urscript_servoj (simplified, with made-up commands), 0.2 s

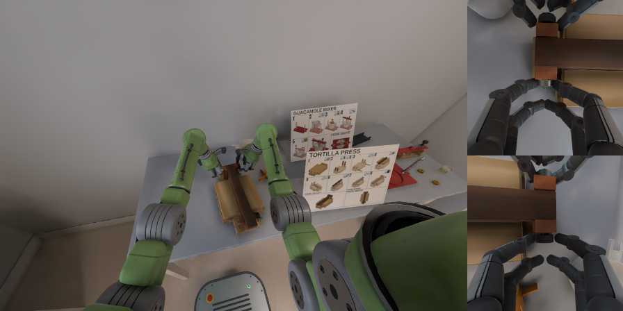R joints 7 3 67 37 62 -121 32, 604 -174 92, 17 33 -93, 97 9 21, 29, tips 18 -22 146, 18 23 146, -18 10 142, -18 -10 142. L joints -18 17 62 22 54 -114 63, 591 -44 92, 3 -31 -95, -100 -9 0, 17, tips 18 16 145, 18 -17 146, -18 -5 142, -18 5 142. Torso joints 733. Base. Camera 114 -18 729, 66 -15 -74, -22 -98 0
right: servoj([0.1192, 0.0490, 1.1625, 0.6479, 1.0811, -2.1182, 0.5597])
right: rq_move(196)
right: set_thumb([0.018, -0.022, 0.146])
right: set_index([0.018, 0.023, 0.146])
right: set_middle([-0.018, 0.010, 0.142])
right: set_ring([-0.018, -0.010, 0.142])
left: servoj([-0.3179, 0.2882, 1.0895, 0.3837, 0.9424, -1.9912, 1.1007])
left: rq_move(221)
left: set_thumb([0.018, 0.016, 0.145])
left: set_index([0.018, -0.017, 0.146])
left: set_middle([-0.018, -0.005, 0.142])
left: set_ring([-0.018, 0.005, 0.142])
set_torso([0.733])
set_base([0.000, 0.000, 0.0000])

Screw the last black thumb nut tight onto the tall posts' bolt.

right: servoj([0.1610, -0.2770, 1.1411, 1.0483, 0.9825, -1.7360, 0.2390])
right: rq_move(183)
right: set_thumb([0.018, -0.026, 0.146])
right: set_index([0.018, 0.025, 0.146])
right: set_middle([-0.018, 0.023, 0.146])
right: set_ring([-0.018, -0.023, 0.146])
left: servoj([-0.3174, 0.2887, 1.0890, 0.3841, 0.9431, -1.9910, 1.0986])
left: rq_move(251)
left: set_thumb([0.018, -0.003, 0.136])
left: set_index([0.021, 0.015, 0.129])
left: set_middle([-0.018, 0.011, 0.132])
left: set_ring([-0.018, -0.011, 0.133])
